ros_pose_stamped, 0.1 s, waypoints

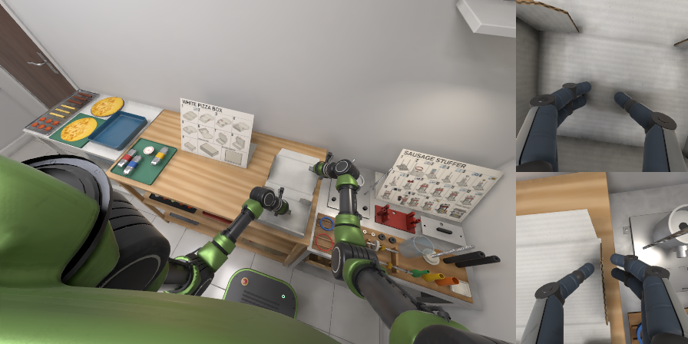R 703 -109 919, 47 -1 -88, -3 -100 0, 23, tips 0 -20 145, 12 20 146, -12 20 146. L 466 46 860, 28 4 -96, 0 -100 -5, 35, tips 0 26 144, 12 -23 146, -12 -29 145. Base. Camera 97 21 1737, 52 17 -84, 32 -95 0
right_pose: {position: {x: 0.7029, y: -0.1092, z: 0.9192}, orientation: {x: 0.970, y: -0.016, z: 0.243, w: 0.003}}
right_gripper: {position: 0.0230}
right_thumb: {thumb_x: 0.0000, thumb_y: -0.0198, thumb_z: 0.1452}
right_index: {index_x: 0.0115, index_y: 0.0202, index_z: 0.1464}
right_middle: {middle_x: -0.0115, middle_y: 0.0203, middle_z: 0.1463}
left_pose: {position: {x: 0.4655, y: 0.0456, z: 0.8602}, orientation: {x: -0.990, y: 0.003, z: -0.140, w: 0.022}}
left_gripper: {position: 0.0354}
left_thumb: {thumb_x: 0.0000, thumb_y: 0.0261, thumb_z: 0.1439}
left_index: {index_x: 0.0115, index_y: -0.0234, index_z: 0.1455}
left_middle: {middle_x: -0.0115, middle_y: -0.0294, middle_z: 0.1447}
base: {forward: 0.0000, left: 0.0000, turn_left: 0.000}

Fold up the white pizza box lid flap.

right_pose: {position: {x: 0.7033, y: -0.1089, z: 0.9187}, orientation: {x: 0.970, y: -0.018, z: 0.244, w: 0.003}}
right_gripper: {position: 0.0122}
right_thumb: {thumb_x: 0.0000, thumb_y: -0.0135, thumb_z: 0.1453}
right_index: {index_x: 0.0115, index_y: 0.0137, index_z: 0.1465}
right_middle: {middle_x: -0.0115, middle_y: 0.0151, middle_z: 0.1463}
left_pose: {position: {x: 0.4634, y: 0.0481, z: 0.8494}, orientation: {x: -0.989, y: 0.007, z: -0.143, w: 0.022}}
left_gripper: {position: 0.0204}
left_thumb: {thumb_x: 0.0000, thumb_y: 0.0222, thumb_z: 0.1435}
left_index: {index_x: 0.0115, index_y: -0.0224, index_z: 0.1452}
left_middle: {middle_x: -0.0115, middle_y: -0.0247, middle_z: 0.1452}
base: {forward: 0.0001, left: 0.0001, turn_left: 0.000}
